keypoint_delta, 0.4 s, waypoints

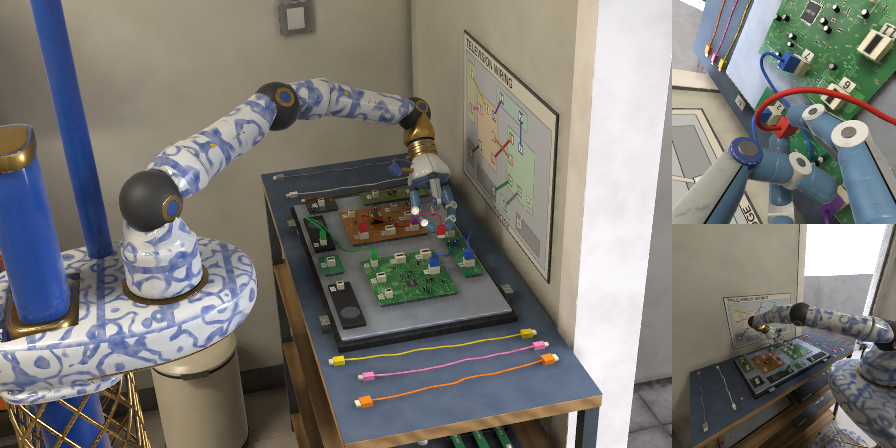R 153 950 1679, 15 67 -73, -13 74 66, 23, tips 0 28 103, 14 3 149, -15 4 150. Base. Camera 1053, -3 49 87, 100 6 0

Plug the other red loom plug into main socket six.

R498502499498510510502488491t500500500i487497495m512498495
